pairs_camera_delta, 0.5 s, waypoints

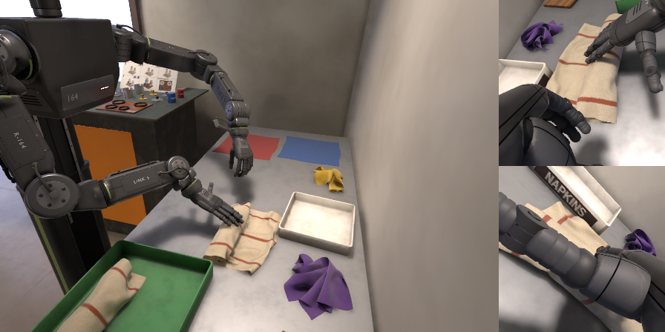R -105 168 858, 6 89 45, 97 6 -26, 81, tips 102 1 26, 23 119 83, 4 129 86, -15 120 84, -32 104 71. L -53 14 960, -28 81 52, -48 -58 66, 32, tips 13 -17 104, 18 -61 105, 3 -62 105, -10 -62 102, -23 -64 92. Base. Camera 1383, 3 -88 -48

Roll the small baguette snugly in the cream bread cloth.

R: position x=-2 y=+4 z=+2 rotation rx=+0.1 ry=+0.0 rz=+0.2 thumb thumb_x=+0 thumb_y=+0 thumb_z=+0 index index_x=+0 index_y=+0 index_z=-1 middle middle_x=+0 middle_y=+0 middle_z=+0 ring ring_x=+0 ring_y=+0 ring_z=+0 little little_x=+1 little_y=+0 little_z=+0 | L: position x=+0 y=+0 z=+0 grip=+1 thumb thumb_x=+0 thumb_y=+1 thumb_z=+0 index index_x=+0 index_y=-1 index_z=+0 middle middle_x=+0 middle_y=+0 middle_z=+0 ring ring_x=+0 ring_y=+0 ring_z=+0 little little_x=-1 little_y=+0 little_z=+0 | base forward=+0 left=+0 turn_left=+0.0
